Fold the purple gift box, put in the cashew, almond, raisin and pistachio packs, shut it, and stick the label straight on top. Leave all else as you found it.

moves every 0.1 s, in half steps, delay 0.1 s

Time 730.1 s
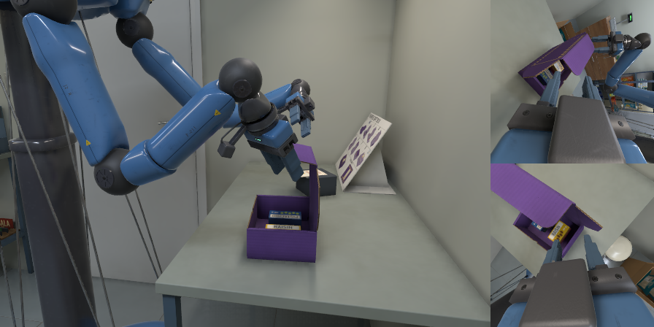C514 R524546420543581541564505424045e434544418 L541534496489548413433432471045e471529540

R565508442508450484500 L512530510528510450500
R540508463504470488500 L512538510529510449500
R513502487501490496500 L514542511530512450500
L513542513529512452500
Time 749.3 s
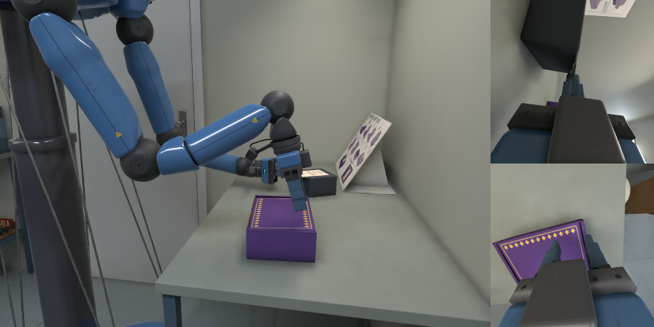C514 R532570434525597493481498402050e442541431 L547583548586500449500400501000e433548545

L500478500496500520500
L500464500495500519500
L500458500496500512500
L502452501
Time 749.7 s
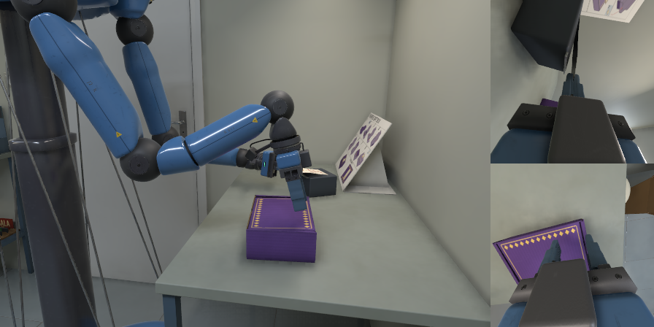C514 R532570434525597493481498402050e442541431 L547578548585508449512401504000e430549544

L500448500
L500446500500500500500
L500450500
L500470500
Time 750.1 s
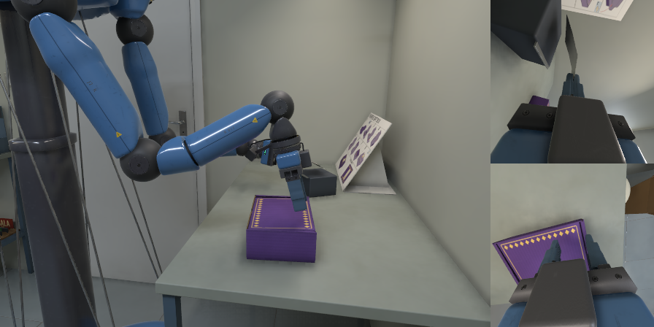C514 R532570434525597493481498402050e442541431 L548566549585510449513401504000e427549542

L498490499
hold
L500500500
hold
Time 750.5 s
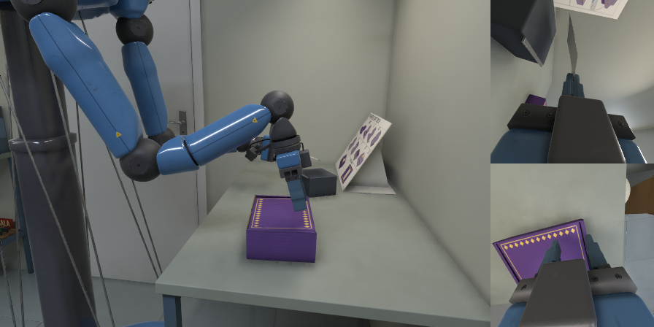C514 R532570434525597493481498402050e442541431 L548564548585509449513401504000e427549542

hold
L499498502
hold
hold
